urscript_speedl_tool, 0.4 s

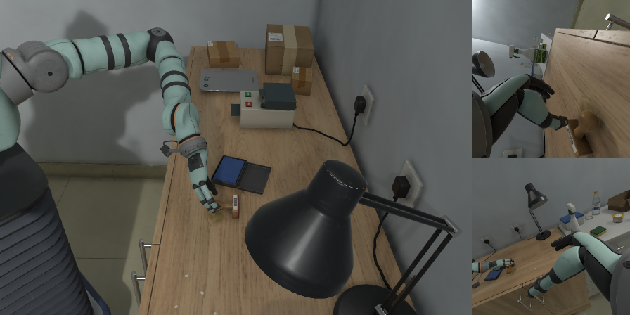R -338 418 322, 43 46 78, 85 9 -52, 81, tips 13 -10 103, 18 89 104, 3 90 105. L -26 640 637, 51 85 -13, -3 17 98, 51, tips 13 -8 104, 18 -72 105, 4 -72 105. Camera 711, 2 63 78, 100 -4 0

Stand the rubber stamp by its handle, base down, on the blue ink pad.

speedl(in_tool([0.000, -0.001, 0.000, 0.00, 0.00, 0.00]), a=5) # right
rq_move(0) # right
set_thumb([0.000, 0.000, 0.000]) # right
set_index([0.000, 0.000, 0.000]) # right
set_middle([0.000, 0.000, 0.000]) # right
speedl(in_tool([0.042, 0.087, 0.031, 0.00, 0.00, 0.00]), a=5) # left
rq_move(104) # left
set_thumb([0.000, 0.003, 0.000]) # left
set_index([0.000, 0.003, -0.001]) # left
set_middle([0.000, 0.005, -0.001]) # left
